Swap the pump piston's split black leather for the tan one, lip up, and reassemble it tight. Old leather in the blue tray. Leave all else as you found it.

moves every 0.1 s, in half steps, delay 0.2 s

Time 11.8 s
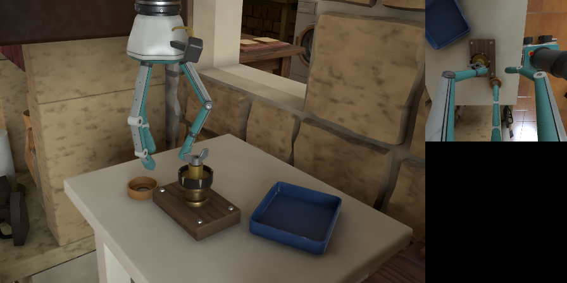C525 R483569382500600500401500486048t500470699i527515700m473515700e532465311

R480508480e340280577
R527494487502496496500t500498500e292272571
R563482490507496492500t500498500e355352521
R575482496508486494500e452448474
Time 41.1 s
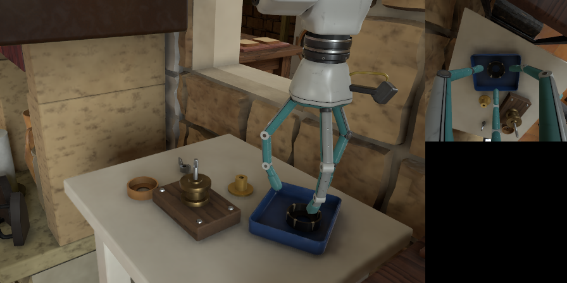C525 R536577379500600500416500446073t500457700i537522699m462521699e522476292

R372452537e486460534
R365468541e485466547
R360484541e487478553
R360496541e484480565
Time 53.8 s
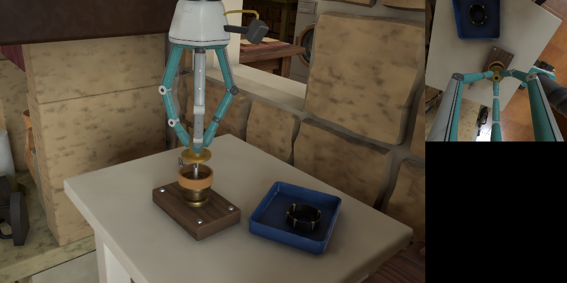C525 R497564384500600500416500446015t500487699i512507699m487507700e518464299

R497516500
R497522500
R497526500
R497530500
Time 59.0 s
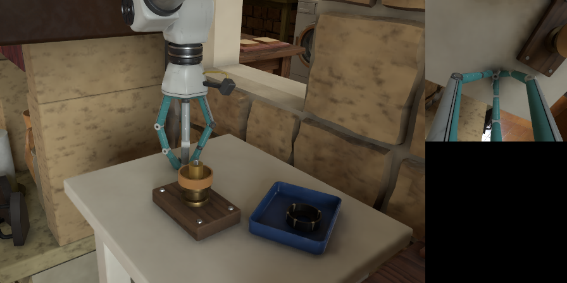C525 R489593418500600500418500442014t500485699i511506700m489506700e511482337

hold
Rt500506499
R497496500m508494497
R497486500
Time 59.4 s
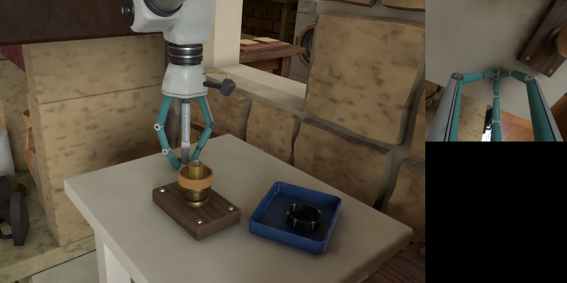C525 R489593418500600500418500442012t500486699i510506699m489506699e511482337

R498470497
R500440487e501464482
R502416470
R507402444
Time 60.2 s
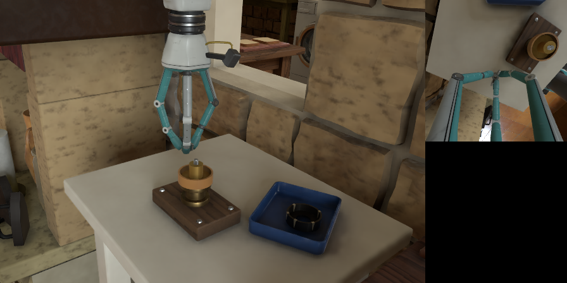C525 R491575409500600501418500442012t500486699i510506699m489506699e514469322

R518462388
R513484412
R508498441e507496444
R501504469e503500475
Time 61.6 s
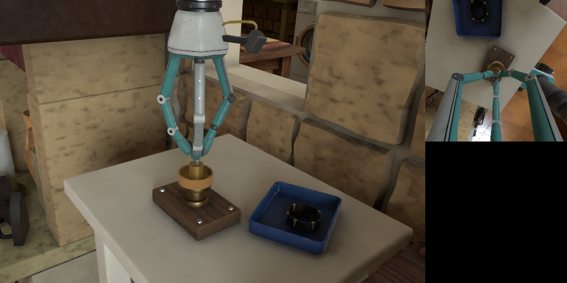C525 R496568384500600500418500442012t500486699i510506699m489506699e518465300

R497508500
R497506500
R497502500499504498500
R498500501499528498500
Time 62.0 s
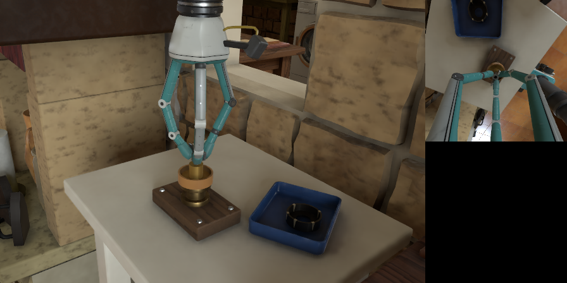C525 R496569383500600500418500442012t500486699i510506699m489506699e519466300

R498498501500556500500
R498498501500588500500t500506498m508492497e494486502
R498498501502608499500
R497498502499620498500i491497498m507491497
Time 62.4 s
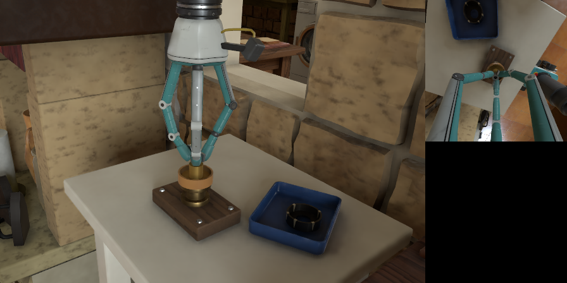C525 R496570383500600500409500458012t500487699i510505699m490508699e518466300

R497498502499624498500e492482506
R497498502500626500500
R498498501502628499500t500505498i492498497m506491497e489478506
R498500501502628499500i490498496
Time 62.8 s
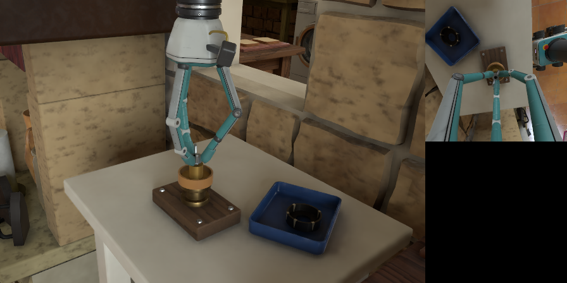C525 R496570384500600500403500523012t500487699i510505700m489507700e517462302

R500500503500628500500m506490496e489478506
R500498503500626500500i491498497
R501498502500626500500e486476511
R501498502500626500500
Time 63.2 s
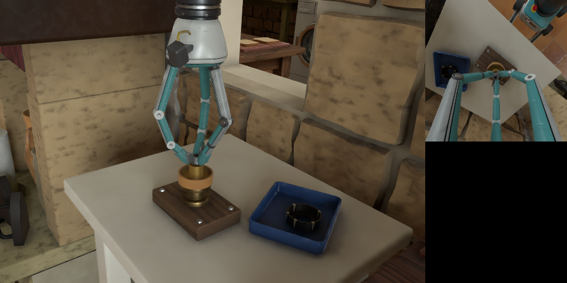C525 R496570384500600500442500582012t500487699i510506699m489507699e515458303

R500498500499628498500e500500500
R500498500499628498500
R500498500500626500500
R500498500500618500500e505508496
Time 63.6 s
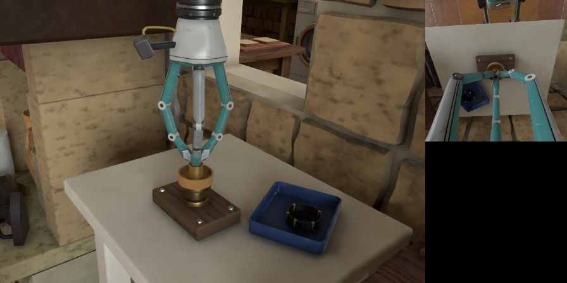C525 R496570384500600500510500599012t500486699i510506699m489506699e514457304

R500498500500606500500e508512494
R499498498500572500500
R499498498500540500500t500505499i493499498m505493498
Rt500506498i492499497m506492497
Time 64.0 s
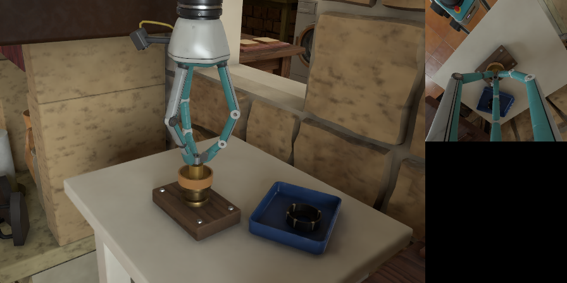C525 R496570384500600500569500573012t500486699i510505699m489506699e514457303

Rt500507498m507492497
hold
R499498498i492499498
R499498498499506498500t500503499i496499499m503496499
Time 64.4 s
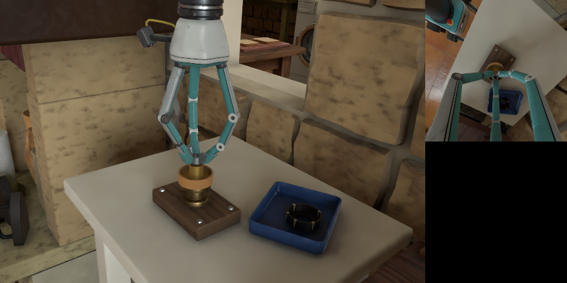C525 R496570384500600500576500565012t500486699i510505699m489506699e514457303

R499498498499520498500t500499500i499500500m499500500
R499498498499524498500i501500500
R499498498500518500500t500499500i501501500m498500500
Rt500498500i501502500m497500500
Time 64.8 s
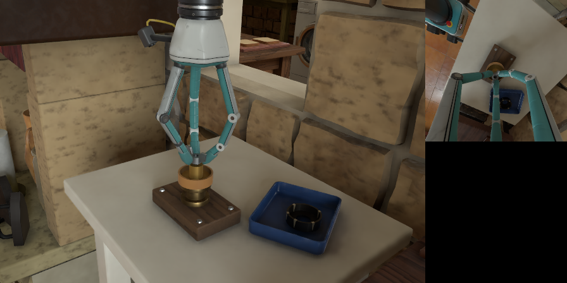C525 R496570384500600500581500558014t500484699i511505699m489507699e514457303

R498498501t500497500i502502500m496501500
R501496502t500491500i508505500m489505500
R505492506t500487500i513508500m483508500
R507490512t500489500i512507500
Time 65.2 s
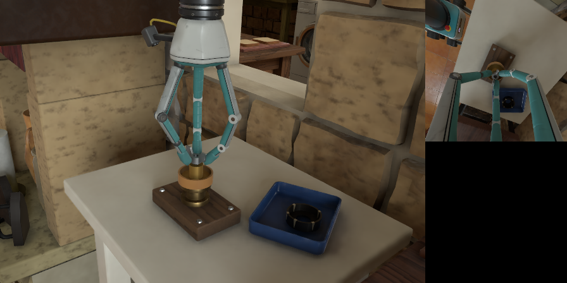C525 R497570384500600500583500555024t500480699i515508699m484509699e514457303

R508490524i508505500m494504500
R507492535502498499500m500501500
R507494542502494499500
R513496543500488500500
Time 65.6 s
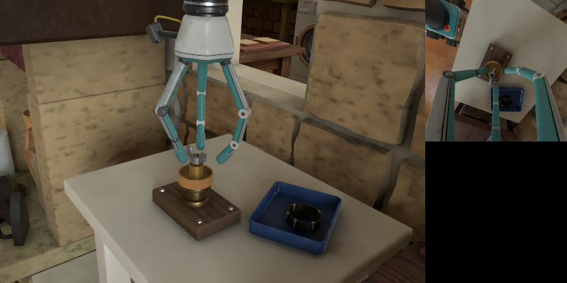C525 R498569387500600500583500556050t500469699i527516700m472516699e514457305

R522498539500486500500
R531498527500484500500t500502500
R536498508502486499500t500503500e504510499
R532498483500484497500t500504500e507506480
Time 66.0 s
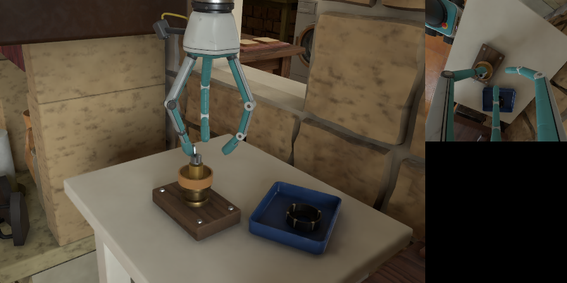C525 R502568394500600500579500561052t500466700i527516700m473516699e514460310

R523498465500484497500
R506498452500484500500t500504500
R488498449500484500500
R472498456500486500500t500499500
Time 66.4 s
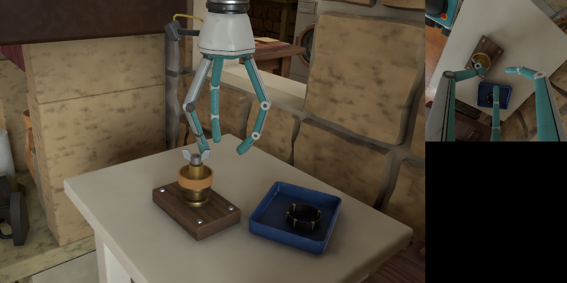C525 R506568390500600500573500568048t500471699i527516700m473516699e515460305

R457498473500484500500t500497500
R452500497500484500500t500495500
R452500519498484501500t500495500e493496533
R462500539498484501500t500496500
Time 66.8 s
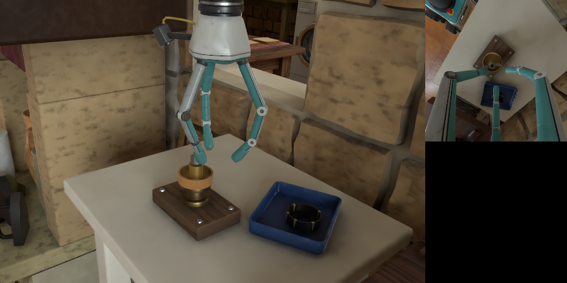C525 R501568384500600500567499574048t500472699i527516700m473516699e516460301

R476498554500486500500t500496501
R495498556500486500500
R513498550502486499500
R526498533500484500500t500503500
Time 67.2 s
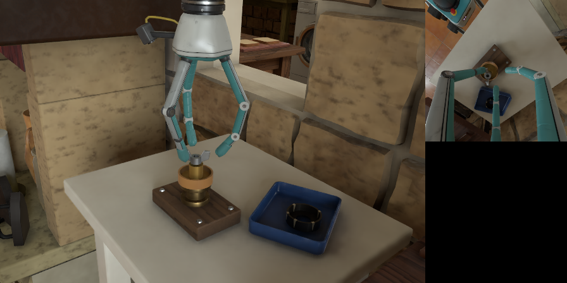C525 R497569391500600500560500580053t500465700i527516700m473516699e514459309

R535498513502484499500
R536496490502484499500t500506499
R531498468500486500500t500506499
R518498454500486500500t500505499e510502454
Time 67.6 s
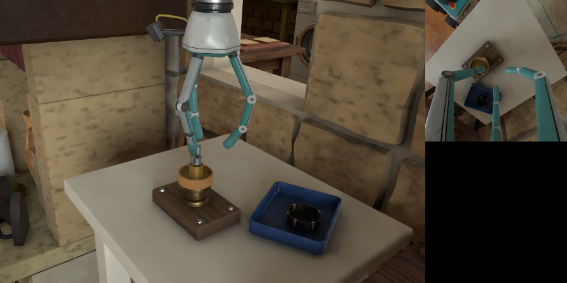C525 R502569395500600500553500585052t500466700i527516700m473516699e515462311

R503500448499484498500
R481500452499484498500
R463498465499484498500t500497500
R453498488500484500500t500496500
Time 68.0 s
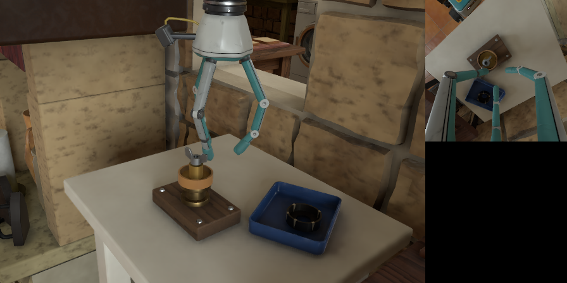C525 R504569388500600500545500589047t500473699i527516700m473516699e516462303

R449498512500484500500t500495501
R454500532500484500500t500496501
R464500548500486500500t500496501
R482498552500486500500e492506549
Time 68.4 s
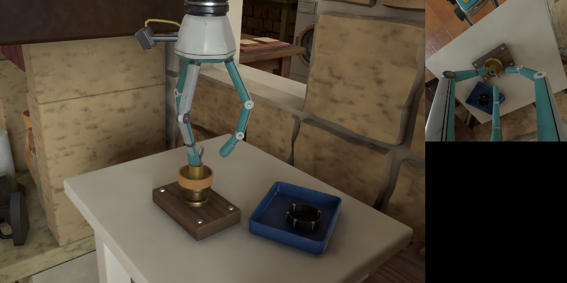C525 R497569388500600500537500593050t500469699i527516700m473516699e516461305

R502498552500486500500e494510542
R518498537500484500500t500503499e500512523
R530498520500484500500t500505499e507516502
R538498496500484500500t500506499e511514481
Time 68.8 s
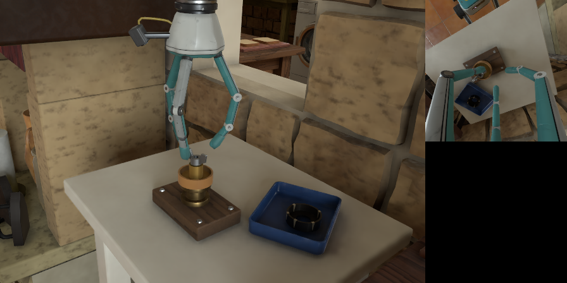C525 R496569395500600499529500596054t500464700i527516700m473516699e514462313

R537498476502486499500e512508466
R527498459502486499500t500504499
R512498450500484500500t500502500
R493498452500484500500
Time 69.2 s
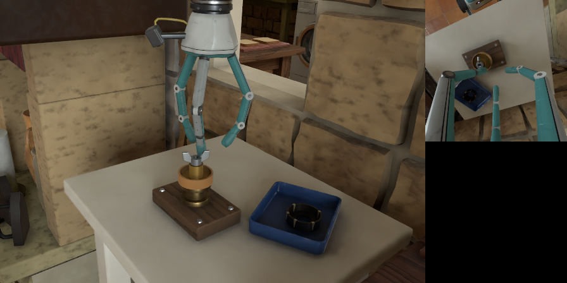C525 R501569394500600500521500598048t500472699i527516700m473516699e516463309

R476500463500484500500t500497501
R464500480500484500500t500496501
R459498496500484500500t500496501
R464498502500488500500t500496501
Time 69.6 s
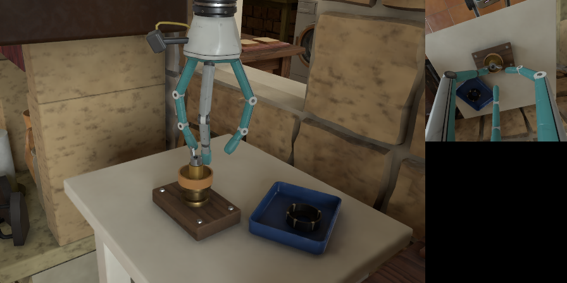C525 R500569387500600500512500599048t500472699i527516700m473516699e517463303

R476498505500492500500t500496501
R487498503
hold
hold
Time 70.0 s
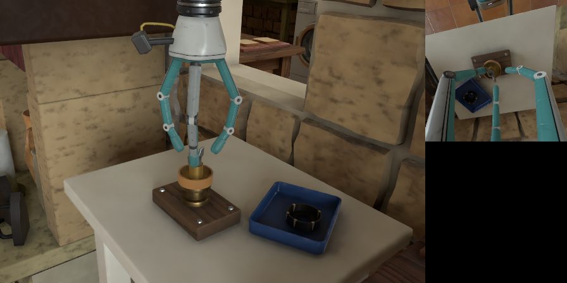C525 R496569387500600500506500600051t500467700i527516700m473516699e517463304

R489498506500506500500t500500499
R483498513500512500500
R481498525500516500500t500501499
R483498531500518500500e490492533
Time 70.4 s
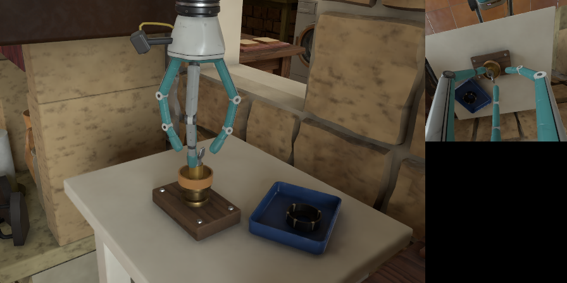C525 R495569388500600500508500600052t500467700i527516700m473516699e516463305

R491498534500518500500t500502500e492496532
R501498534500518500500t500503500
R513498530500516500500t500504500
R524498525500516500500t500506499
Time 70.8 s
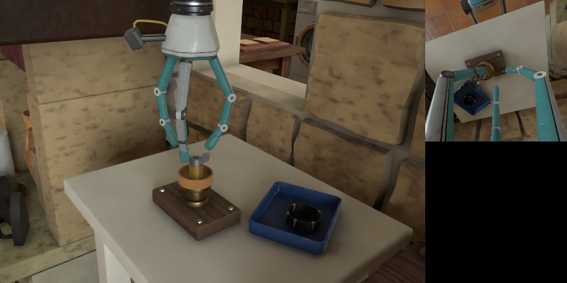C525 R493569393500600500518500598053t500465700i527516700m473516699e515462311

R527498515499516498500
R528498507500516497500t500508499
R527498502500512497500t500509499
R526496498t500510499
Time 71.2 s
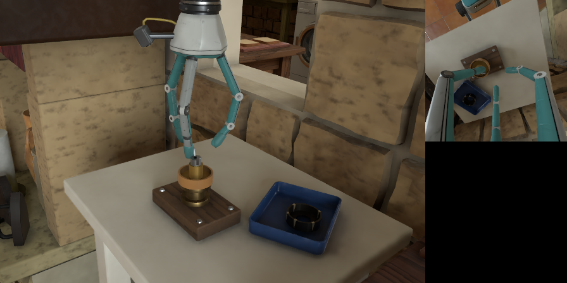C525 R496570396500600499528501596053t500464700i527516700m473516699e515463313

R525496496502502499500t500510498
R524498492t500511498
R522498493t500511498
Rt500511498
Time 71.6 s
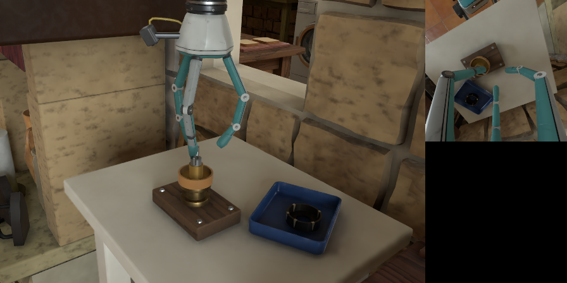C525 R498570396499600500532501595052t500466700i527516700m473516699e515463311

hold
Rt500510498
hold
Rt500511498
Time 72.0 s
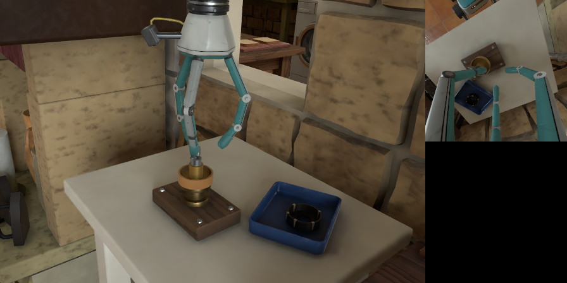C525 R498570395499600500532500595051t500467700i527516700m473516699e516464311

R514498499t500504499i505503500m495503500
R504496502t500496499i510506500m490506500
R495496504t500488499i514508500m486508500
R484494499t500480499i515509500m485509500
R482482496t500477500i512507500m488507500e492486506
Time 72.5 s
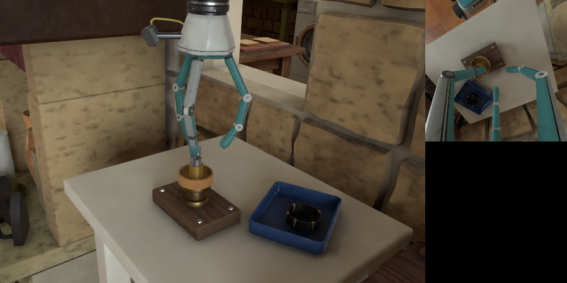C525 R498570396499600500532500595064t500465699i534520700m466520699e515464311

R484466492t500475500e492480499
R487446487502498496500t500476500e491470479
R493420480511498491500t500496500e492462450
R492412470521498484500t500506501e492454420
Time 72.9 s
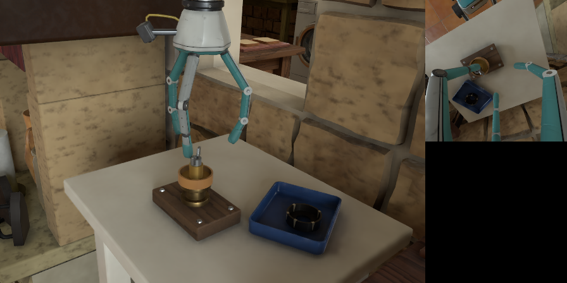C525 R497567396500600500531500595102t500439699i548528700m452528699e514460311

R493414458529500478500t500508501
R491424452535500473500
R491432449537500472500
R492440453535500476500
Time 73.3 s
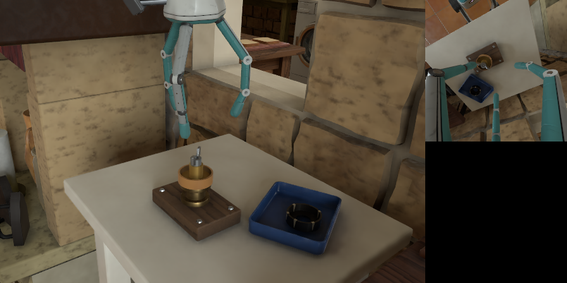C525 R497553391509599512530486594100t500443699i548528700m451528699e513453296

R491450462530500480500
R492464473521500484500
hold
hold
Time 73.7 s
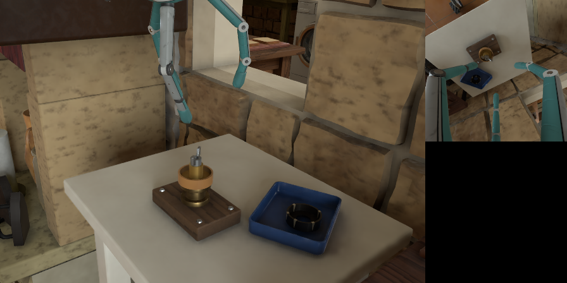C525 R497543385522592531526464589100t500443699i548528700m451528699e512452280

R497496500
hold
hold
hold
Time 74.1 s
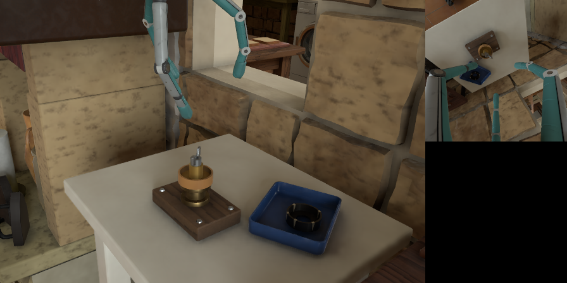C525 R496542384525591533525461588100t500443699i548528700m451528699e512452278

hold
hold
hold
hold
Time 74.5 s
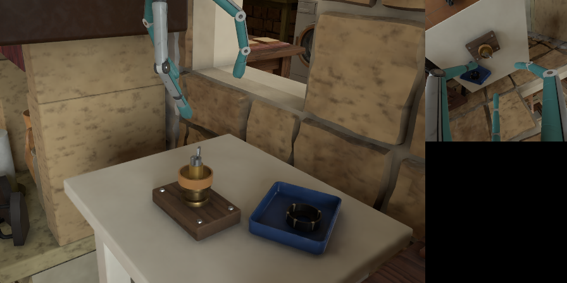C525 R496542384525591533525461588100t500443699i548528700m451528699e512452278

hold
hold
hold
hold
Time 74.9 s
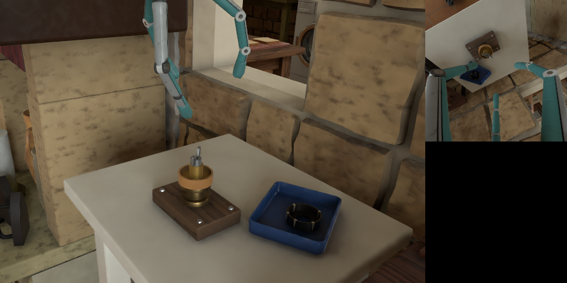C525 R496542384525591533525461588100t500443699i548528700m451528699e512452278

done
